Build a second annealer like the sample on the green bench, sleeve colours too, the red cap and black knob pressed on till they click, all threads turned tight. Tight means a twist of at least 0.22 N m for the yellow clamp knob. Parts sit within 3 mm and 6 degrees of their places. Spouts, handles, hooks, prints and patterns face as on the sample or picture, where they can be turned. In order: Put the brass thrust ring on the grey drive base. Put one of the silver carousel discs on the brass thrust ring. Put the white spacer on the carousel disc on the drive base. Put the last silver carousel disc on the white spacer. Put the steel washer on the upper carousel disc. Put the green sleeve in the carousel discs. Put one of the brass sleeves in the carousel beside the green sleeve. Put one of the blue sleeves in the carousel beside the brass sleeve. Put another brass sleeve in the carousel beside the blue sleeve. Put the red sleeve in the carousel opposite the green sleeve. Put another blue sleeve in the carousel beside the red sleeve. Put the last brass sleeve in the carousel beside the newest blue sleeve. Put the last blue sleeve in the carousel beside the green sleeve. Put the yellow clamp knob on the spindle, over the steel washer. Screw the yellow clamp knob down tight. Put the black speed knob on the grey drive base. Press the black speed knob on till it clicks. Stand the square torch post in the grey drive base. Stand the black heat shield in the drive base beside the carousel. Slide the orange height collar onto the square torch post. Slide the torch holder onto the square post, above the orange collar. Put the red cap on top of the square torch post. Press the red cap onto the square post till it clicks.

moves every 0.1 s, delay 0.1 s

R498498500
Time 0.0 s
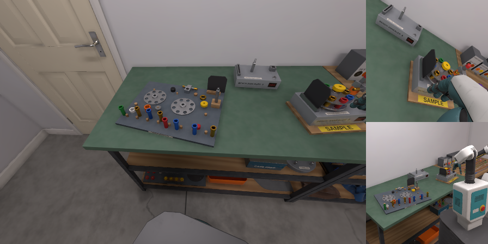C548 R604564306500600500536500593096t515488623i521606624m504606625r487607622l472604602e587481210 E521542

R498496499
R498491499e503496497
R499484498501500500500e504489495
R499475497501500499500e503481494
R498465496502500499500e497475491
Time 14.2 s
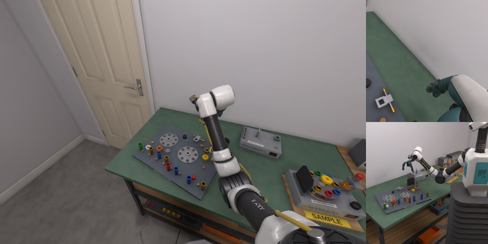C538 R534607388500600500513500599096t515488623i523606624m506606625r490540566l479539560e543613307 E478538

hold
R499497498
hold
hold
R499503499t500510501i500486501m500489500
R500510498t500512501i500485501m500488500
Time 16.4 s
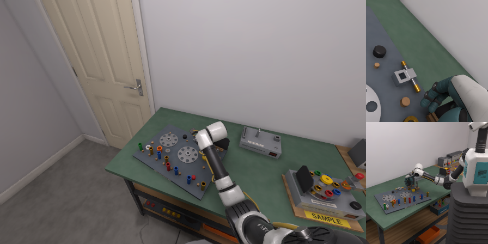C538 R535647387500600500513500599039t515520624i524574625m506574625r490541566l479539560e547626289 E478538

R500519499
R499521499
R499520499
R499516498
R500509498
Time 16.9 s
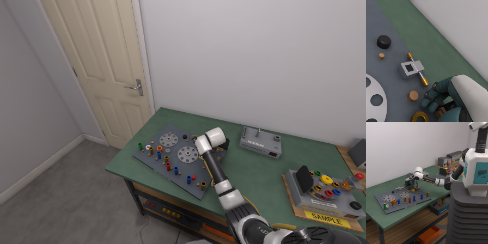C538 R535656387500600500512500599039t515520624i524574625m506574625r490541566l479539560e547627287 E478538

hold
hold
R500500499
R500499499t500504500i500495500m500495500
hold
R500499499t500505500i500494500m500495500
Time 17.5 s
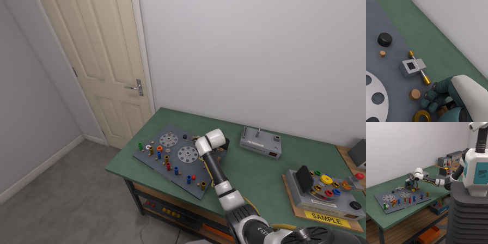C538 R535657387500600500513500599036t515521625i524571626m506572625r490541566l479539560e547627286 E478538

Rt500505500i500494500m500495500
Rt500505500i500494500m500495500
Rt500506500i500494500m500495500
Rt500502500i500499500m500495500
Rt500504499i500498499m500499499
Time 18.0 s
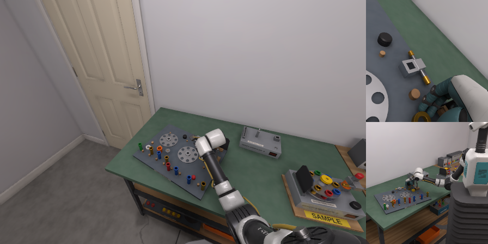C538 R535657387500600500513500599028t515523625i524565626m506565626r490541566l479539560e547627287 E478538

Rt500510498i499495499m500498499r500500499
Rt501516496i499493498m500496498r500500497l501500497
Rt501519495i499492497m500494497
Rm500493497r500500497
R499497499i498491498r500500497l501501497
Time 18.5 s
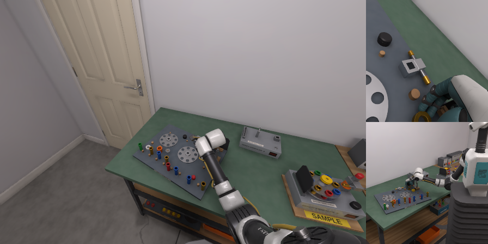C538 R535657387500600500513500599025t515524625i524564625m506565625r490541563l479539557e547627286 E478538

R499492499
R499484500r500500497l500500498
R500470500r500500497l500500498
R501458499
R506448500r500501497l500501498
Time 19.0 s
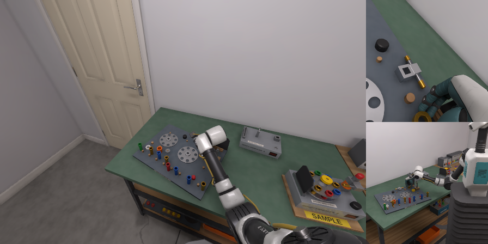C538 R535650387500600500513500599025t515525624i524564626m506565625r490540559l479539553e547626287 E478538

R512445502
R524448505
R535457508t502516496r499501499l500501499
R546469510
R552480511
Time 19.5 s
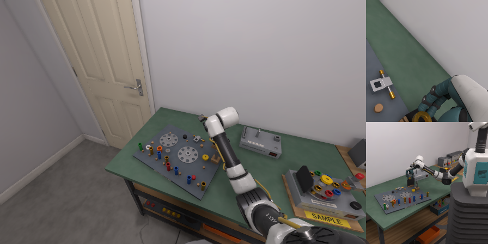C538 R546628390500600500512500599025t515525624i524564626m506565625r490542557l478541551e556620296 E478538

R555490512
R556495512
R557497513
R556497513
R557498513
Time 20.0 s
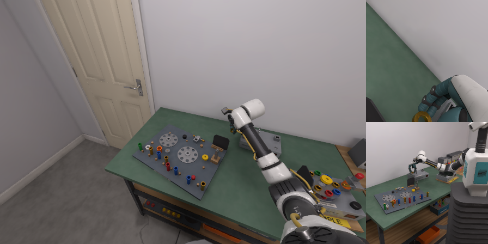C538 R569625395500600500512500599025t515525624i524564626m506565625r490542556l478541551e580607298 E478538

R557498512
R557498512
R555497513
R552497512
R546497510
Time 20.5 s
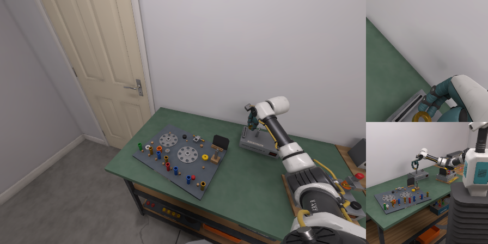C538 R598625402499600500512500599025t515525624i524564626m506565625r490542556l478541551e590595299 E478538

R534497507
R522498504
R510498501
R503498499
hold
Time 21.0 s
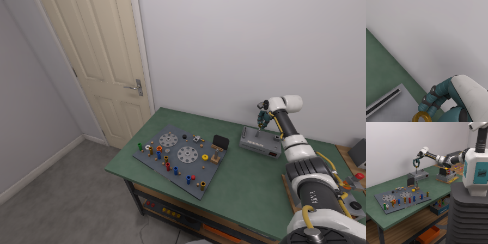C538 R611625405500600500512500599025t515525624i524564626m506565625r490542556l478541551e589590304 E478538

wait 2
R498503499501500500500
R498509500
R498514499501500499500
R498515499
R499514498
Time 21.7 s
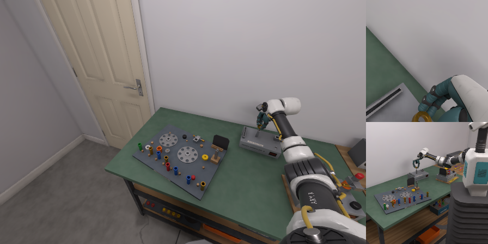C538 R611627406500600501513499599025t515525624i524564626m506565625r490542556l478541551e588591304 E478538

R499511498
R499508498i499490496m500493498r500501499l500501500
R499506498
hold
R499500498
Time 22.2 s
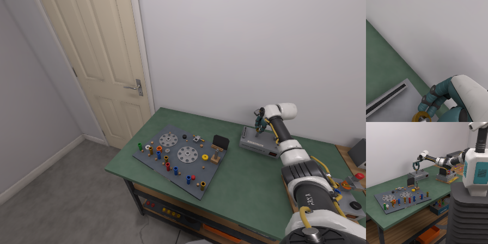C538 R611634406501600501512499599025t515525624i525563625m506565625r490543556l478542551e587593304 E478538

hold
hold
R499501499
R499506499
R499513498
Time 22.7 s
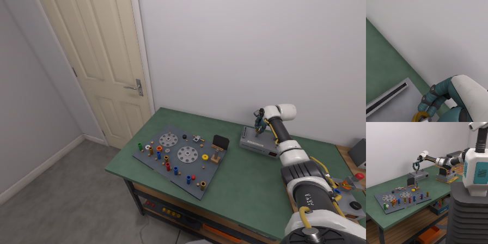C538 R611636406501600501512499599025t515525624i525563625m506565625r490543556l478542551e586593304 E478538

R499517498
R499519498
R499518499
R499512498
R499507498
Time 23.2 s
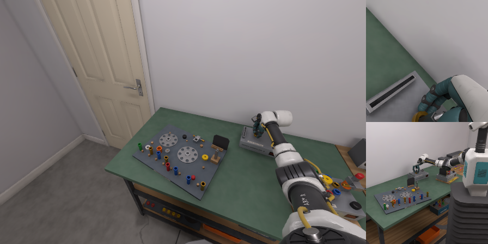C538 R611644406501600501512499599025t515524624i525563625m506564625r490543556l478542551e583595305 E478538

R499502498
Rt503517496
hold
hold
R499499498500499501500t501508499i499495499m500497499
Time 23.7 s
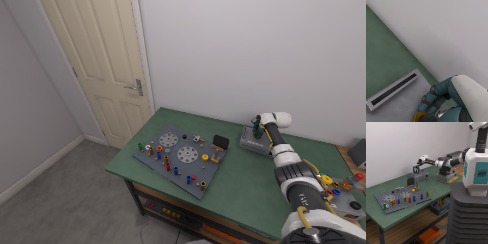C538 R611646406501600501512499599025t516524625i525563625m506564625r490543556l478542551e583596305 E478538

Rt499500500i500499500m500500501
R499498498500499500500t500498500i500502500m500502500
Rt500496500i500504500m500504500
R499493498t500493499i500510499m500510499r500499502l500499501
R499484498500501500500i499509500r500497503l501498505
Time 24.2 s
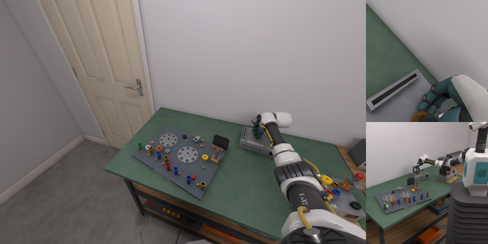C538 R611646406500600501511499599031t515521625i525567625m506568626r490543556l478542551e583596305 E478538

R499469498t500498500i499506500m500505500r500498506l500499503
R499456498t500501500r500499504l501498505
R498445498t500502500l501499504
R494443497t500502500r500500502
R479451493500499500500r500500502
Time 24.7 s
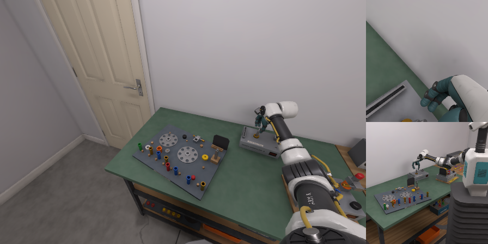C538 R611629406500600501512499599041t515518624i524574625m507575625r490540562l479539558e587592304 E478538

R463465489r500500502l500500502
R449486486500498500500r500500502
R445502485500497500500r500500502
R442511485500497501500r500500502
R443513485500497501500
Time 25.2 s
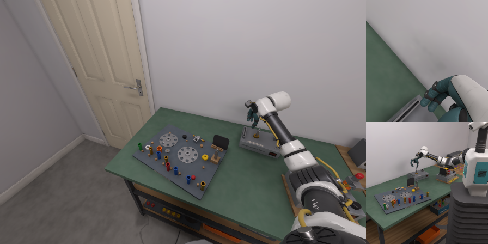C538 R592620401501600501509499600040t515519624i524574625m507575625r490540565l478539560e591594299 E478538

R442513485499497501500
R442513484499497500500
R442513485499497500500
R442513485500497500500
R443513485500497500500
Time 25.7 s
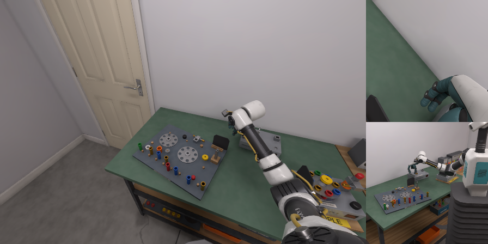C538 R565627395500600501505499600040t515519624i524574625m507575625r490540566l478539560e581607297 E478538

R443512485500497500500
R443512485500497500500
R442513485500497500500
R443513485499497500500
R443513485499497500500
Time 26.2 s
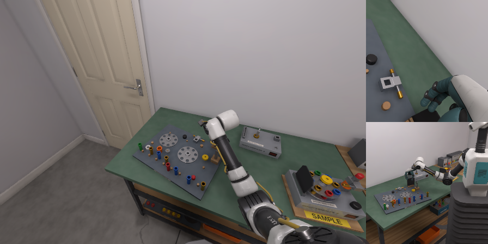C538 R538634388500600501500499600040t515519624i524574625m507575625r490540566l478539560e557620294 E478538

R443513485
R443513485500497500500
R448513486
R455513488500497500500
R470515491
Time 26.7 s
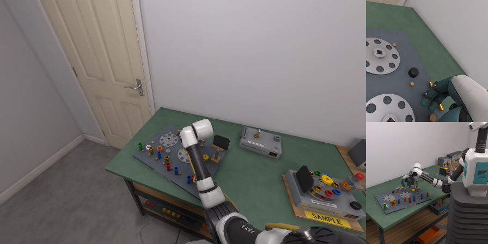C538 R513640382500600500496500600040t515519624i524574625m507575625r490540566l479539560e530626288 E478538

R485514495
R496509498
hold
hold
hold
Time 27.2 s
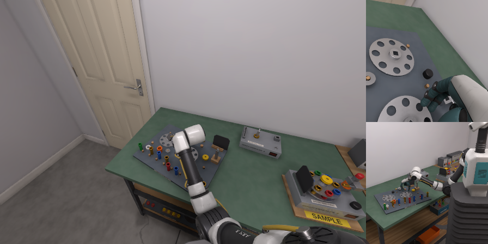C538 R507645381500600500495500600040t515519624i524574625m507575625r490540566l479539560e523627284 E478538

R499504499
R500510499
R500518499
R500520499
R500520498
R500515498
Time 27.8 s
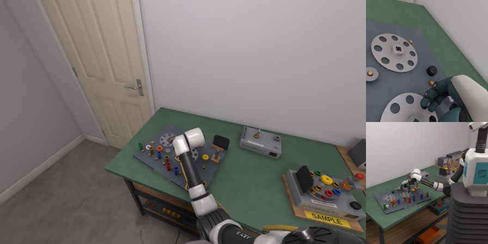C538 R507651381500600500495500600040t515519624i524574625m507575625r490540566l479539560e524628283 E478538

R500508499
hold
hold
hold
Rt500505500i500495500m500495500
hold
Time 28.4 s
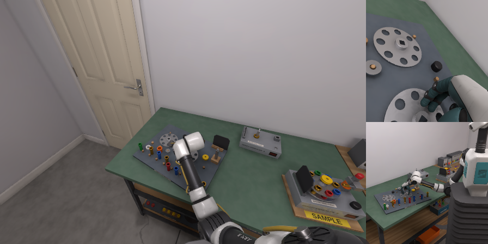C538 R508656381500600500495500600040t515519624i524574625m506574625r490540566l479539560e525628282 E478538

Ri500495500m500495500
Rt500504500i500495500m500495500
R499499499t500504500i500495500m500495500
Rt500504500i500495500m500495500
Rt500505500i500495500m500495500
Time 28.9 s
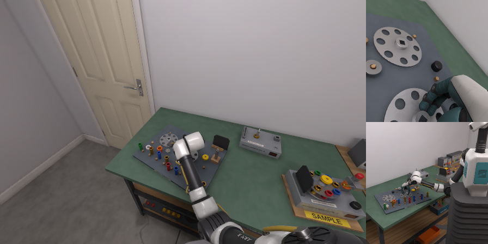C538 R508656381500600500495500600028t515524624i524567625m506566625r490540566l479539560e525628282 E478538

Rt500503499i499499499m500498499
Rt500510498i499496499m500496498r500500498l500500498
Rt501517496i499494498m499494497r500500497l501500497
Rt501518495i499492498m499493497r500500497
Rt502518495i499491498m500491497r500500497l501501497
R499495499m500491497r500500497
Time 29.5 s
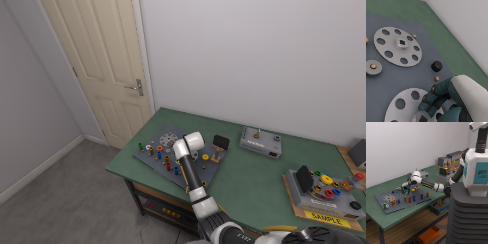C538 R507656381500600500495500600023t515527624i524565625m506565625r490540563l479539557e525628282 E478538

R499489499r500500497l500500498
R500477499t501517495i498491497r500500497l500500498
R501462500
R507450501501501501500r500501497l500501498
R515444503500502500500
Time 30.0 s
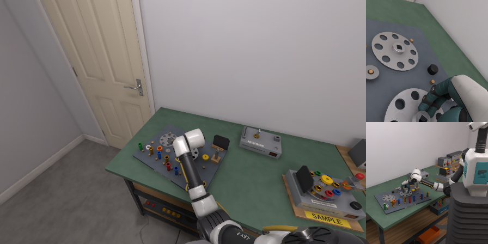C538 R508649381500600500495500600023t515527624i524564625m506564625r490540559l479540554e524628283 E478538

R527449505500503500500
R538458509500504500500r500501499l500501498
R549470511500505500500
R554481512500506500500
R557490512500506500500r499501499
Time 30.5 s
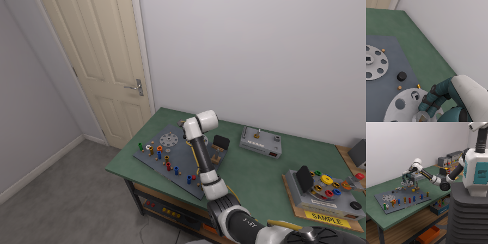C538 R522628384500600500500500600023t515527624i524564625m506564625r490541557l478542551e536623294 E478538

R558494513500506500500
R558495513500506500500
R557496513500506500500
R558496513500506499500
R559495513501506499500
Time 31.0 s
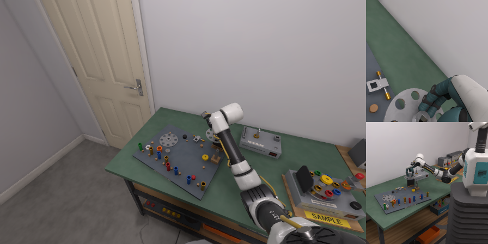C538 R548626391499600500510500600023t515527624i524564625m506564625r490542556l478542551e562616298 E478538

R558495512501506500500
R558495512501506500500
R558495513500506500500
R557496513500506499500
R558495514500507499500
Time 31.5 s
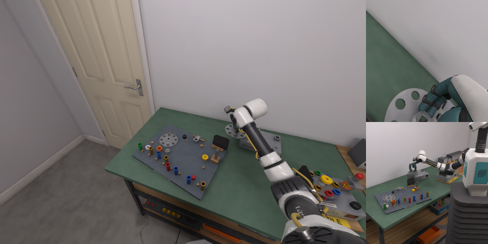C538 R576625397500600500519500598023t515527624i524564625m506564625r490542556l478542551e582604298 E478538

R557495513501506500500
R556495513501506500500
R552496511501506499500
R543496509500505499500
R529496506500503499500
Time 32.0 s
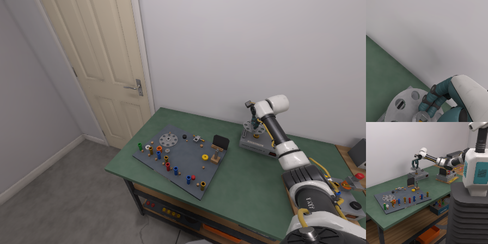C538 R603624404500600500529500596023t515527624i524564625m506564625r490542556l478542551e587595302 E478538

R515497503
R505498500
hold
R499497498
hold
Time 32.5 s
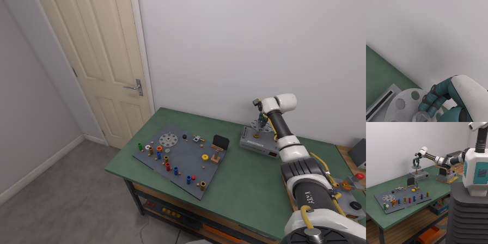C538 R611624406500600500532500595023t515527624i524564625m506564625r490542556l478542551e586592305 E478538

R499498498
R499503498
R499508497
R499513497
R499515497
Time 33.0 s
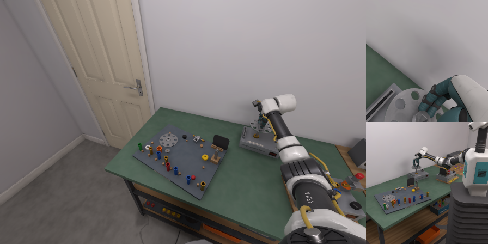C538 R611625406500600500532500595023t515527624i524564625m506564625r490542556l478542551e586592305 E478538

R499513498
R499510498
R499507499
R499506498
hold
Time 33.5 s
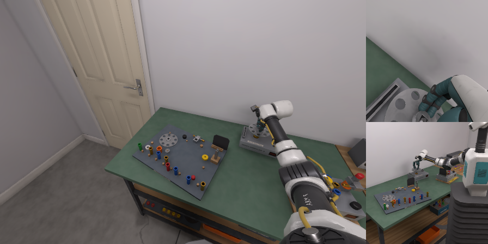C538 R611632405500600500532500595023t515527624i524564625m506564625r490542556l478542551e585594304 E478538

hold
hold
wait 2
R499503498
R499509498
R499516498
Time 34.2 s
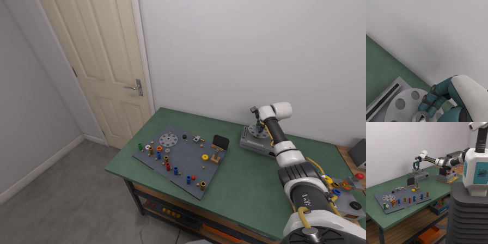C538 R611634405500600500532500595023t515527624i524564625m506564625r490542556l478542551e585595304 E478538

R499519498
R499516499
R499510498
hold
R499499498
